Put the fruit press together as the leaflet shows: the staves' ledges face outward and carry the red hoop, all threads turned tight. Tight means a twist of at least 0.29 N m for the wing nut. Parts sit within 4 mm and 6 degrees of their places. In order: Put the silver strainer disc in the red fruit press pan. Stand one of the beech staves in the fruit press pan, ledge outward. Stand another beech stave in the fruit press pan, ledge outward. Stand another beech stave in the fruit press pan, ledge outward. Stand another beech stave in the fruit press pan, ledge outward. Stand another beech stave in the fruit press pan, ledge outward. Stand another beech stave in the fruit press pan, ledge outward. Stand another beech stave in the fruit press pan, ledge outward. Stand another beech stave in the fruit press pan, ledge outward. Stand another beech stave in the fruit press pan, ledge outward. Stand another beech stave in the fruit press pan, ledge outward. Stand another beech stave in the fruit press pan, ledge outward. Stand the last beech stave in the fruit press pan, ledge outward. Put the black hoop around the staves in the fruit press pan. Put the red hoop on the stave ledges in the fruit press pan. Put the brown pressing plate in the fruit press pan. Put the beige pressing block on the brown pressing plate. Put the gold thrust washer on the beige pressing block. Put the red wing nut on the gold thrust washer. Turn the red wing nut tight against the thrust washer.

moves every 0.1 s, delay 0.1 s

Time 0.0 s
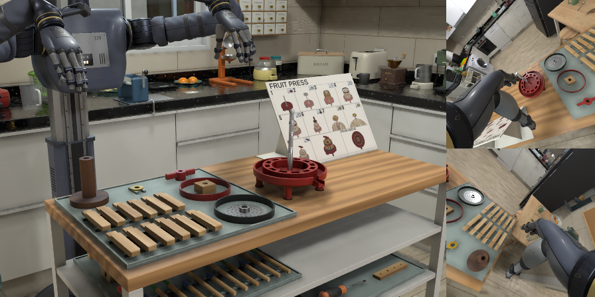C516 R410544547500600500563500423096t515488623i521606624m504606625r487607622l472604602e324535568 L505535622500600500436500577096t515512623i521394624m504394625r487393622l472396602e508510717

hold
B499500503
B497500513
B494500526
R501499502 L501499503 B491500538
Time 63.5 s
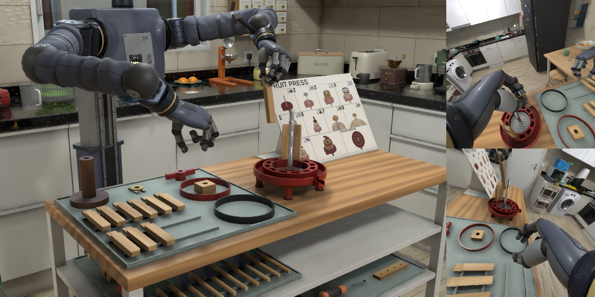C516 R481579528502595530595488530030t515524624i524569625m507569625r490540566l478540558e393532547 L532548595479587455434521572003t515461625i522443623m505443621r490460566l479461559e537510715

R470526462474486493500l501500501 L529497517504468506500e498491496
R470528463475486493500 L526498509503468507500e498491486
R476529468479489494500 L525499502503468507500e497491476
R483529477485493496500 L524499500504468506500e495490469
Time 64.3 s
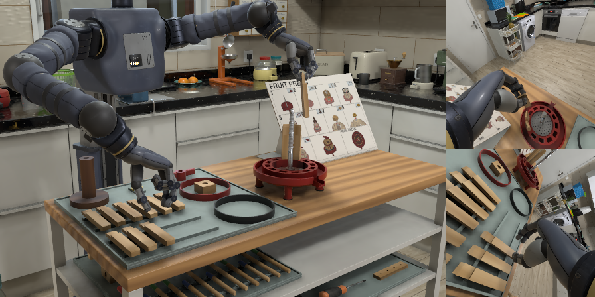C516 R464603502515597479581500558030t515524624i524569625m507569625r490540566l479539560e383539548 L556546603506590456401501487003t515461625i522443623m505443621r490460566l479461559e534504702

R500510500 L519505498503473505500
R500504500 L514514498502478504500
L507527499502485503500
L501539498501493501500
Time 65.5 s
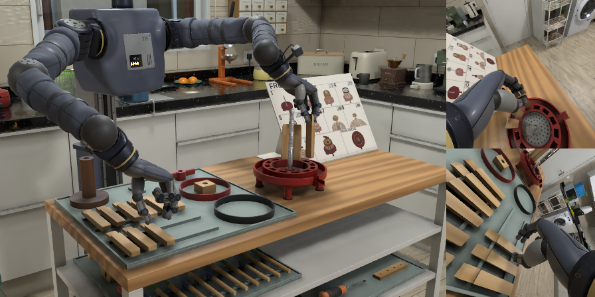C516 R464609503515597479581500558030t515524624i524569625m507569625r490540566l479539560e385541548 L561576599516593467418494443003t515461625i522443623m505443621r490460566l479461559e528518680

hold
hold
R500501501 L499500500
R500502501 L499500501500502501500
R500503501 L498500501500503501500
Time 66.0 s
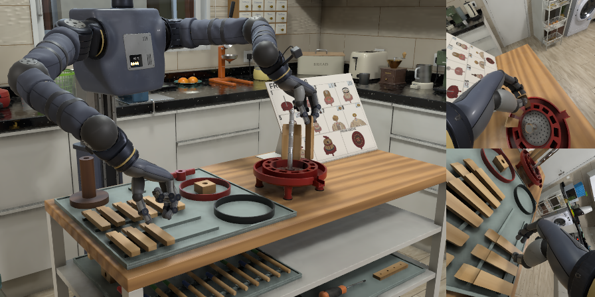C516 R464609503515597479581500558030t515524624i524569625m507569625r490540566l479539560e385541548 L561577599516593467418494443003t515461625i522443623m505443621r490460566l479461559e528518680

R501504501 L498501502499504501500
R501505502 L499501502499504501500
R501506502 L499502502500503501500
R501506501 L499503501
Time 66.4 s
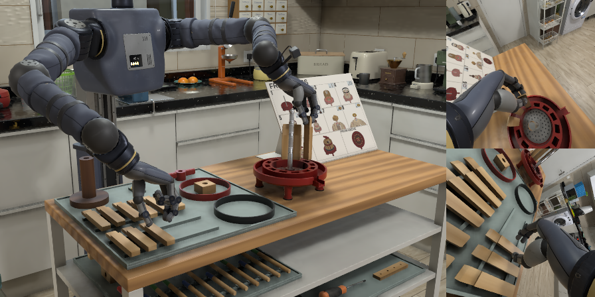C516 R464611503515597479581500558030t515524624i524569625m507569625r490540566l479539560e385542548 L560577599513593465415492448003t515461625i522443623m505443621r490460566l479461559e529519682

R501505500 L500504500
R501505500 L500505500
R500505500 L500505500
R500505501 L500505501
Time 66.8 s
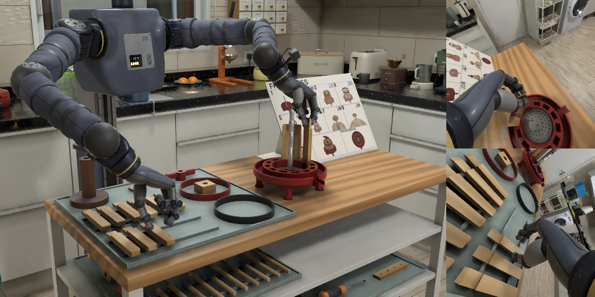C516 R465613503515597479581500558030t515524624i524569625m507569625r490540566l479539560e386543549 L560579599512593465415492449003t515461625i522443623m505443621r490460566l479461559e530519682

R500506501 L500505501
R500506501 L500505500
R501505501 L500505500
R502504501 L500506500
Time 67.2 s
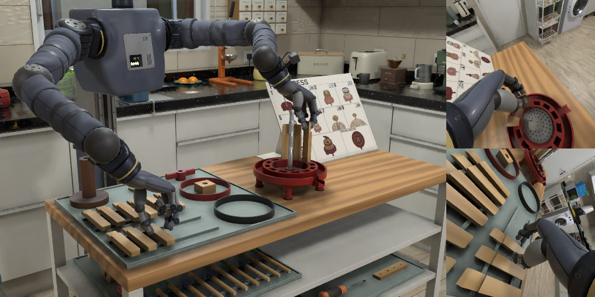C516 R465616504515597479581500558030t515524624i524569625m507569625r490540566l479539560e387545549 L560581599512593465415492448003t515461625i522443623m505443621r490460566l479461559e529521682

R502504502 L500506500
L500505500
R501501501 L500505500
L500504500
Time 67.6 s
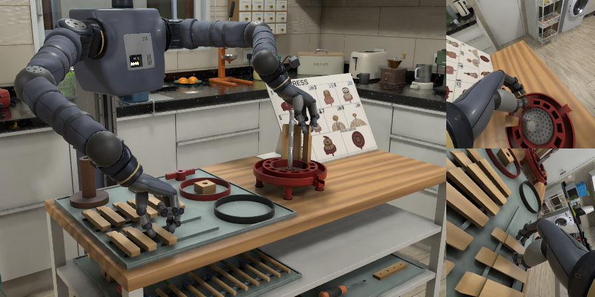C516 R465618504515597479581500558030t515524624i524569625m507569625r490540566l479539560e388545549 L560584599512593465415492448003t515461625i522443623m505443621r490460566l479461559e529522682

hold
L499501501
hold
hold
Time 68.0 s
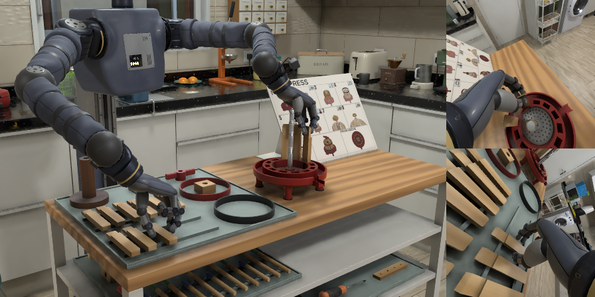C516 R466618504515597479581500558030t515524624i524569625m507569625r490540566l479539560e388546549 L560585599512593465415492448003t515461625i522443623m505443621r490460566l479461559e529523682

L501501500
Rt500501500i500499500m499499500 Lt499496498
Rt500504500i500495500m499495500 Lt499498499i500502499m500502499
R500500500 Lt500499500i500499500m500499500
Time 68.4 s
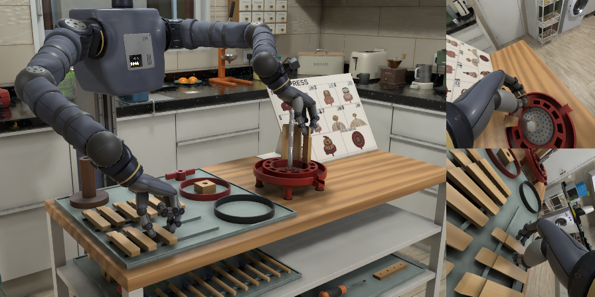C516 R466618504515597479581500558029t515525624i524569625m506568625r490540566l479539560e388546549 L560585599512593465415492448004t515462625i522443622m505444621r490460566l479461559e529523682

Rt500504500i500495500m500495500 Lt501500500i500497501m500497501
Rt500504500i500495500m500495500 Lt500502500i500496501m500496501
Rt500504500i500495500m500495500 Lt500503499i500496500m500496500
Rt500499500i500495500m500501500 Lt500511499i501492501m500492501
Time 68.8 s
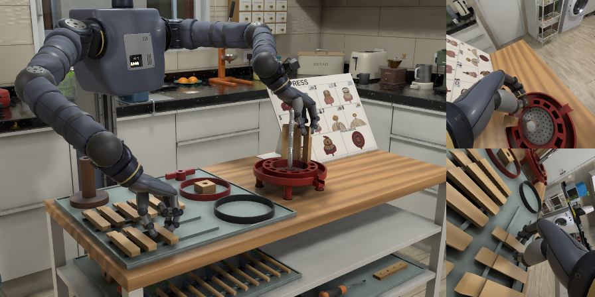C516 R466618504515597479581500558020t515528624i524563626m506563626r490540566l479539560e388546549 L560585599512593465415492448009t516464625i522440623m505440622r490460566l479461559e529523682

Rt501505499i499499499m500498499l500500499 Lt500510500i501492502m501493503
Rt501511497i499497498m500496498r500500497l500500498 Li501495502m501496503
Rt502517495i498495498m500493497l501500497 Li501500501
Rt501515496i499494498r500500497 Lm501500501
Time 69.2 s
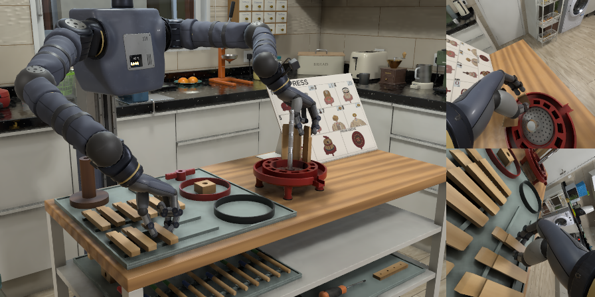C516 R466618504515597479581500558018t515529624i524562625m506562625r490540565l479539558e388546549 L560585599512593465415492448026t515474625i523432625m506433624r490460566l479461559e529523682

R500496500i499493498m500493497r500500497l501501497 L500497500i501501501
R500491501r500500497e499498499 L500493500e500493501
R501482502r500500497l500500498e494488497 L500484500i500499500e500488502
R502474505502500501500r500500497l500500498e494484496 L499474501t500499500e501485503
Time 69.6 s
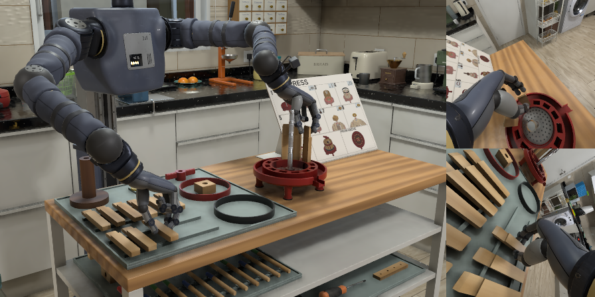C516 R466614504515597479581500558018t515530624i524562625m507562625r490540561l479540555e386543549 L560581599512593465415492449026t515474625i524433626m506433625r490460566l479461559e529520682

R506466510505501503500 L499464501e500481504
R512463517508502505500r500501497l500501498 L499454500499501500500
R515462521510502506500 L493456499499506498500
R517462524511502507500 L485463497499511494500
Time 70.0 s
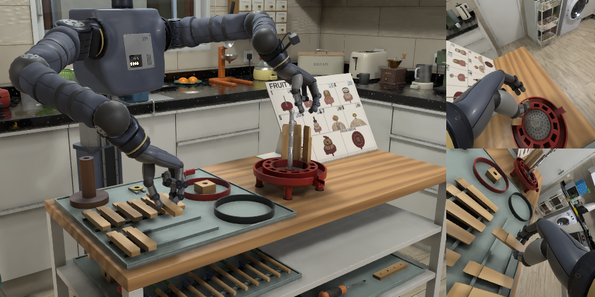C516 R469601510510599488583499556018t515530624i524562625m507562625r490540558l479540553e386538547 L559566599512592464414492450026t515473625i524432625m506433625r490460566l479461559e529514683

R518464526512503507500r500501499l500501498 L475474495497518490500
R519467528512503507500 L466484493496524487500e504486516
R521472531512503507500 L462491492496527486500
R523477534512503507500r499501499e522490500 L462492491496528485500
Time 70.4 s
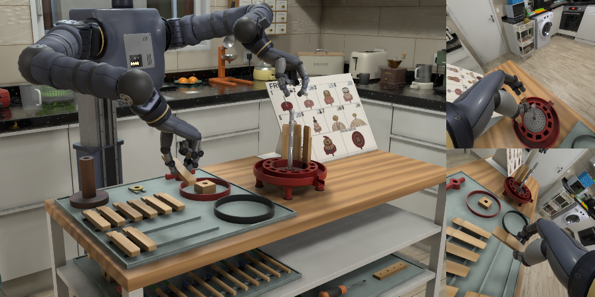C516 R477586522499600505585498553018t515530624i524562625m507562625r490541557l478542551e392533547 L547556596515589456403506478026t515473625i524432625m506433625r490460566l479461559e531507689

R524481535512503507500e522490501 L462493491496528485500
R525482536512503507500 L462492491496529486500
R525482537512503507500 L463492492496529486500e503497512
R525481537512503506500 L462492492496528485500e502496509
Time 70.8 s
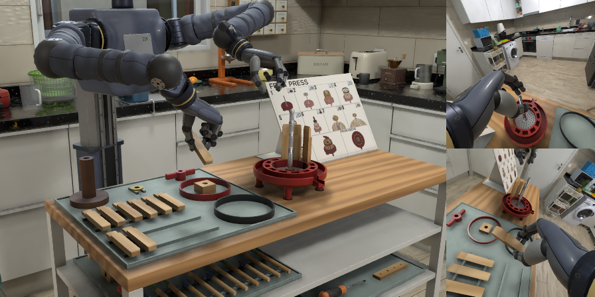C516 R487577538489597523588498548018t515530624i524562625m507562625r490542556l478542551e401529547 L530552592513582445406528519026t515473625i524432625m506433625r490460566l479461559e532504695

R524482536512503506500 L462492492495528485500e502499508
R524483536512503507500 L463492491495528486500e502501508
R524483536512502507500 L463492490496528486500e502501507
R523484535511502506500 L464492491496528485500e502502506
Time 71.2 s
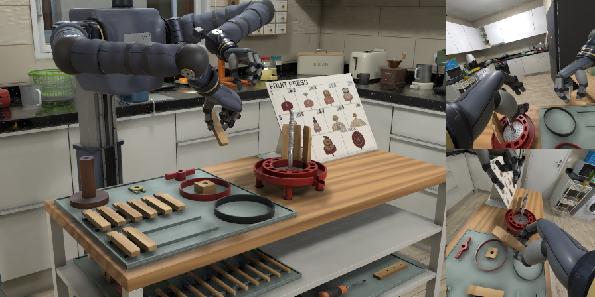C516 R498569555481589541590499544018t515530624i524562625m507562625r490542556l478542551e412527549 L513548588505576436430549552026t515473625i524432625m506433625r490460566l479461559e533503698

R518486528509502505500 L467493491496526487500e502503504
R512490520507502504500 L472497490496523489500e501505500
R507495511 L482503488497516492500e501510495
R502498503 L494510487499508496500e501513492
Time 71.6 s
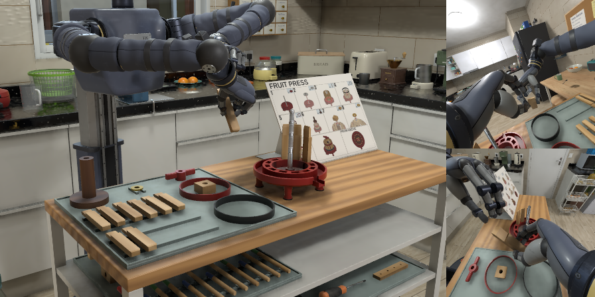C516 R505563566476582552591500542018t515530624i524562625m507562625r490542556l478542551e420526552 L499546584495573431464563569026t515473625i524432625m506433625r490460566l479461559e533504699

L502514486499503499500e501513492
L505515488e500515491
L504511491
L503506495
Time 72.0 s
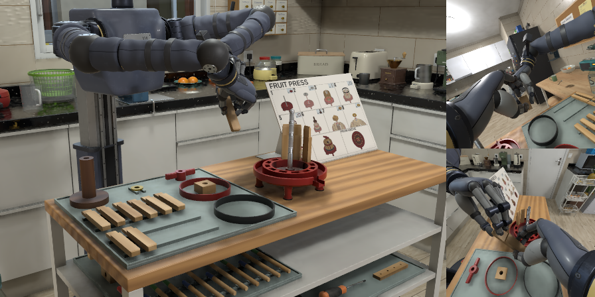C516 R505563566476582552591500542018t515530624i524562625m507562625r490542556l478542551e420526552 L500552578494572431469564570026t515473625i524432625m506433625r490460566l479461559e534510696

L502503498
L500501500
R500500500
hold
Lt500496500i498502500m498502500
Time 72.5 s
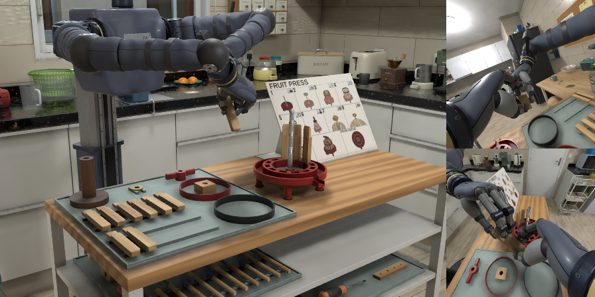C516 R505563566477582552591500542018t515530624i524562625m507562625r490542556l478542551e420526552 L500553577494572431468564570026t515473625i524432625m506433625r490460566l479461559e534512695

Lt500493500i498505499m498506498
Lt500493500i499506499
Lt500492499i500506498m499506497
Lt501492499i500506498m500506497
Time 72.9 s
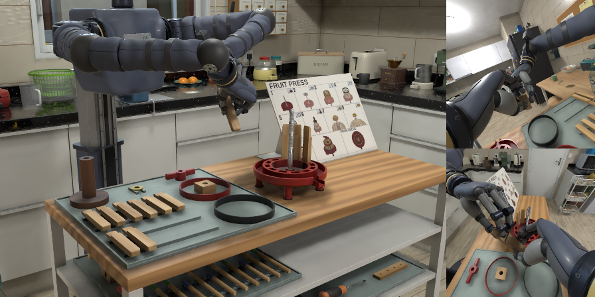C516 R505563566476582552591500542018t515530624i524562625m507562625r490542556l478542551e420526553 L500553577494572431468564570014t516467625i522437624m504438623r490460566l479461559e534512695

Lt501492499i499506498m500506497
Lt501493499i499505499m500505498
Lt501491498i499505499m500505498
Lt501489497i500505498
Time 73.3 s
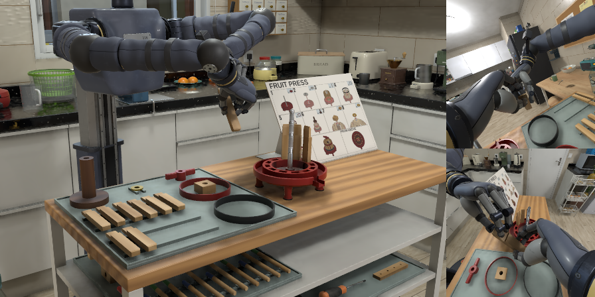C516 R505563566476582552591500542018t515530624i524562625m507562625r490542556l478542551e420526553 L500553577494572431468564570005t516462625i521442623m504443621r490460566l479461559e534512695

Lt500488496i500505498
Lt500488496
Lt499487496
hold
Rt501512497i499494499r500501500
R500499501t500505499i500497499m500497499 L500499500
R500498501t500499500i500501500m500501500r500499500 L500498500
R500497500t500498500i500502500m500502500r500499500 L500497500
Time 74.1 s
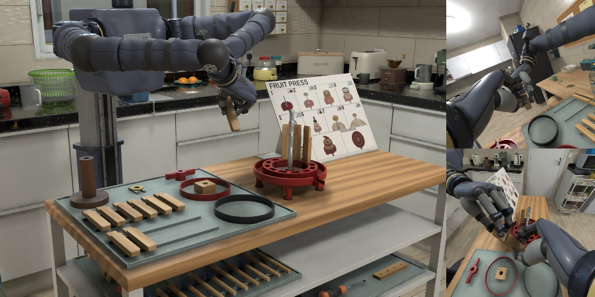C516 R505563566476582552591500542018t515529624i524562626m507562625r490543556l478542551e420526553 L500553577494572431468564570004t516461625i522442623m504443621r490460566l479461559e534512695

Rt500497500i500503500m500503500
R500498500t500497500i500504500m500504500
R501497499t500497500i500505500m500505500 L500499500
R502492494r500498503l500499501
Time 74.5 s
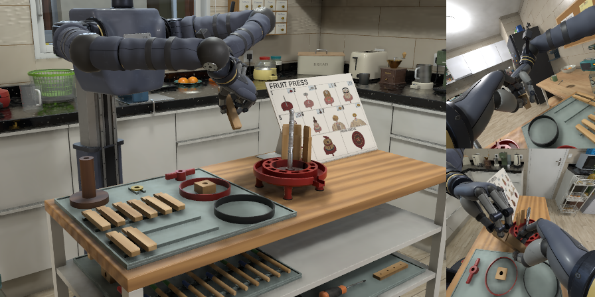C516 R505562566476582552591500542024t515526624i524565625m507566625r490542556l478542551e420526553 L500552577494572431468564570003t516461625i522442623m504443621r490460566l479461559e534511695

R503487488r500499506l500498505
R497490481497499499500l500499504 L503499500501499501500
R489499474494498497500r500500504l501499506 L508499500501497502500
R479509467490498494500 L521498500502493504500
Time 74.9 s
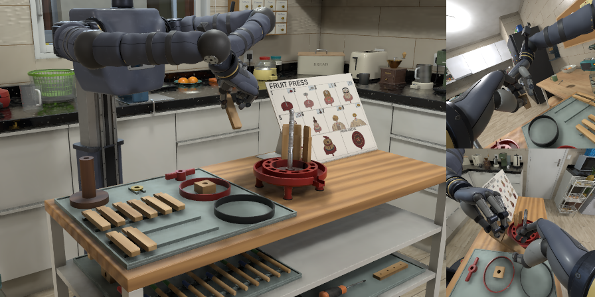C516 R505558561477583551591500542030t514525624i524569625m507569625r490540561l478540554e423524554 L501552577494572431467564570003t516461625i522442623m504443621r490460566l479461559e534511695

R470518462488497492500r500500502l501499504 L537496500504487507500e499486505
R466523460487497492500r500500502l500500502 L549495500506483510500e497479504
R465525460486497492500r500500502 L554494500507481511500e496478503
R466525461486496492500r500500502l500500501 L558494500507480512500e494478499
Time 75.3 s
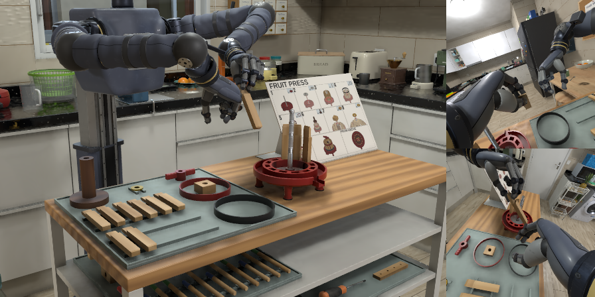C516 R494565545484592535589498546030t514524624i524569625m507569625r490540564l479539559e411525549 L516551577498576435449555566003t516461625i522442623m504443621r490460566l479461559e533506696

R466524461486496492500 L559494500507480512500e492478494
R466524460486497492500 L557494502507480512500e490478491
R466525460486497492500 L553494504508479512500e490482489
R466525460486496492500 L546494509508477513500e491486489
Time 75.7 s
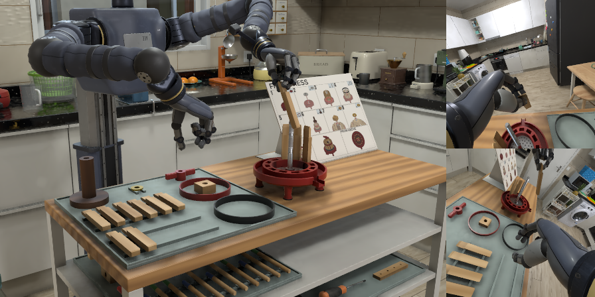C516 R479577527495599514586498551030t514524624i524569625m507569625r490540566l478539560e396528547 L541549577501582443423537552003t515461625i522442623m504443621r490460566l479461559e530497695

R466525460486496492500 L539495516508475514500e492489491
R466525461486497492500 L535496521508474515500e494493491
R466525462486497492500 L532496522508474516500e495498489
R471526468488497493500 L528501520507476515500e496502488
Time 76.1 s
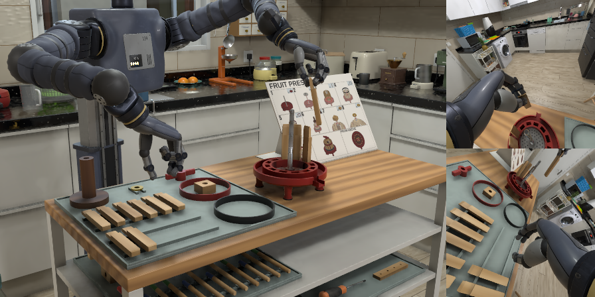C516 R465588508507599493583499556030t514524624i524569625m507569625r490540566l479539560e385532547 L560547584502589454404514523003t515461625i522442623m504443621r490460566l479461559e527492691

R479528476491498495500 L522510517507480513500
R488528485495499497500 L514523511505486509500
R496529494 L504537505502493504500
R500525499499500500500 L498544502
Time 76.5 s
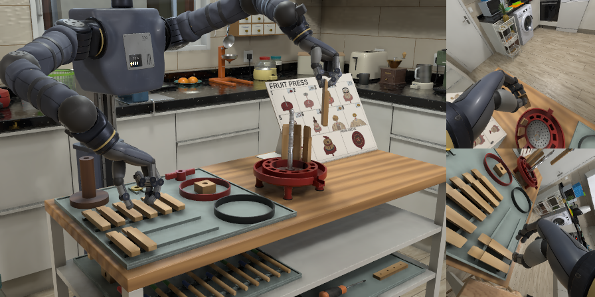C516 R455600497515597480581500558030t514524624i524569625m507569625r490540566l479539560e380537548 L569551591497592462400494493003t515461625i522442623m504443621r490460566l479461559e526495686

R501519501 L495544501e503516494
R500511501 L491538500e501512493
R499505501 L487529499
R499501500 L488520499
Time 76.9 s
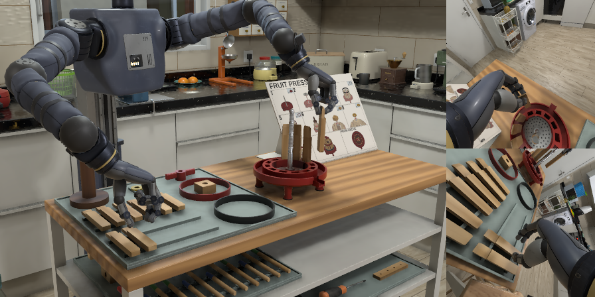C516 R455608497515597479581500559030t514524624i524569625m507569625r490540566l479539560e383541548 L567570591497593462401493491003t515461625i522442623m504443621r490460566l479461559e527502684

L491513499
L495506500e502507499
Le502505500
hold
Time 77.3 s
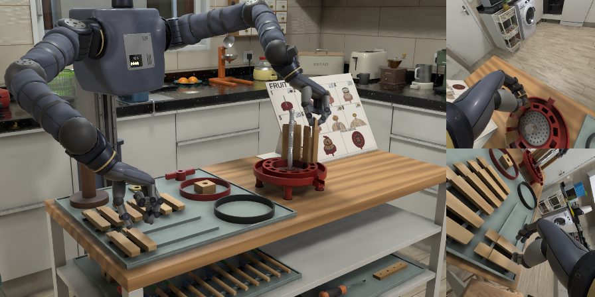C516 R455609496515597479581500558030t514524624i524569625m507569625r490540566l479539560e383541548 L563576591497593462401493491003t515461625i522442623m504443621r490460566l479461559e528505683

L500499500
hold
R500501500 L499500501
R501502500 L499501502500501500500
R501503501 L500501503500503500500
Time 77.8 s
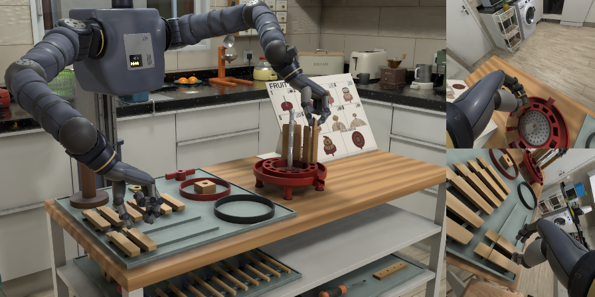C516 R455609496515597479581500558030t514524624i524569625m507569625r490540566l479539560e383541548 L563577591497593462401493492003t515461625i522442623m504443621r490460566l479461559e528506683

R501504502 L499502503500503501500
R501505502 L499504503500502501500
R501506501 L499505502500501500500
R501506500e504499500 L500505500
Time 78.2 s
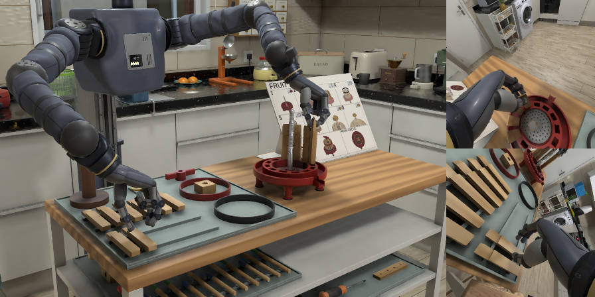C516 R456611497515597479581500558030t514524624i524569625m507569625r490540566l479539560e383542548 L563578592495593462400492495003t515461625i522442623m504443621r490460566l479461559e529506685

R501506501 L500505500
R501505501 L500506500
R500505501 L500506501
R500505500 L500505500
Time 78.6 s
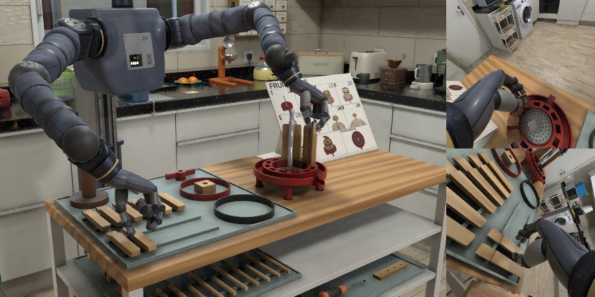C516 R456613497515597479581500558030t514524624i524569625m507569625r490540566l479539560e385543549 L563580592495593463400493495003t515461625i522442623m504443621r490460566l479461559e529507685

R500506500 L500505500
R500506501 L500506500
R501505501 L500506500
R502504501 L500505500
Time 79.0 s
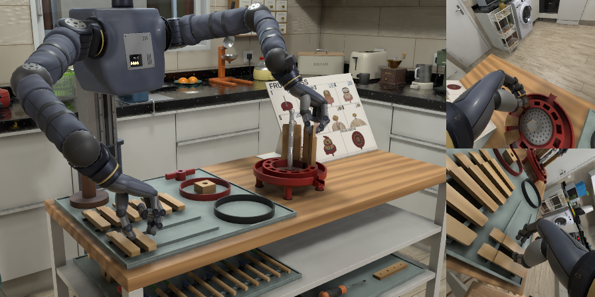C516 R456616497515597479581500558030t514524624i524569625m507569625r490540566l479539560e386544549 L563583592495593463400493495003t515461625i522442623m504443621r490460566l479461559e529509684

R502504502 L500505501
L500504501
R501501501
hold
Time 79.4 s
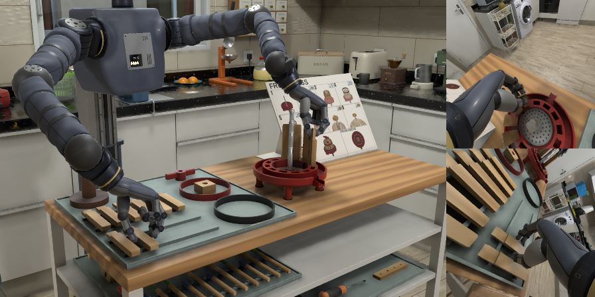C516 R457618498515597479581500558030t514524624i524569625m507569625r490540566l479539560e386545549 L563584592495592462400493495003t516461625i522442623m504443621r490460566l479461559e529510684

hold
Rt501502500i500498500m500498500 Lt499496498
Rt501505500i500495500m500495500 Lt499498499i500502499m500502499
Ri500495500 Lt500499500i500499500m500499500
Rt500504500i500494500m500495500 Lt501500500i500497501m500497501
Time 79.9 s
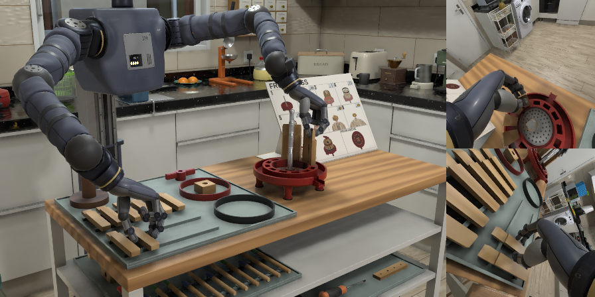C516 R457618498515597479581500558027t515526624i524567626m507568625r490540566l479539560e387545549 L563584592495593462400493495004t515462625i522443623m504443621r490460566l479461559e529510684

Rt500504500i500494500m500495500 Lt500502500i500496501m500496501
Rt500499500i500499500m500495500 Lt500503499i500496500m500496500
Rt500502499i499498499m500499499 L500500500t500512500i501492501m500492502
Rt501509497i499496498m499498498r500500499l500500499 Lm501493502
